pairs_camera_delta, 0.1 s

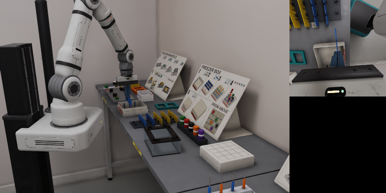R -94 2 1602, 3 96 27, -95 11 -30, 1. Base. Camera 1410, -3 -96 -28

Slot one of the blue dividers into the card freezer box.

position x=-13 y=-4 z=+49 rotation rx=+0.3 ry=-0.1 rz=+0.2 grip=-1 | base forward=+0 left=+0 turn_left=+0.0
